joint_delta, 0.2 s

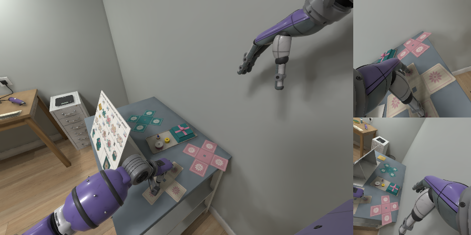R joints 35 106 22 118 101 -79 33, 400 -342 461, 0 0 -100, 100 0 0, 96, tips 15 -12 123, 21 106 124, 4 106 125, -13 107 122. L joints 66 19 -71 91 41 -54 7, 455 -84 12, 1 0 -100, -52 85 -1, 72, tips 14 12 123, 15 -106 123, 6 -44 74, -10 -40 66. Torso joints 455. Base. Camera 158 -30 576, 76 -27 -60, -34 -94 0

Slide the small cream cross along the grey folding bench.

R500501501499500500500500 L445558523595410468603499t501500500i500501501m500500500r500500500
